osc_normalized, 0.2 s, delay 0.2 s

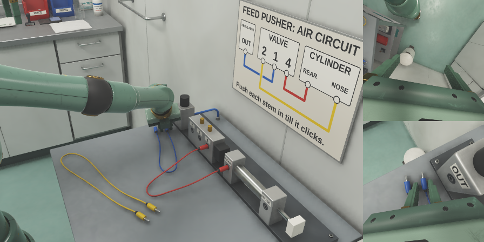R 660 -123 19, 37 37 -85, 86 -48 16, 23. L 351 358 364, 0 0 -100, 0 100 0, 110. Base. Camera 62 -979 680, 53 67 -52, 79 -62 0

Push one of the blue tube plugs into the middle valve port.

[0.000, 0.000, 0.000, 0.000, 0.000, 0.000, 0.58, 0.000, 0.000, 0.000, 0.000, 0.000, 0.000, -1.00, 0.000, 0.000, 0.000]
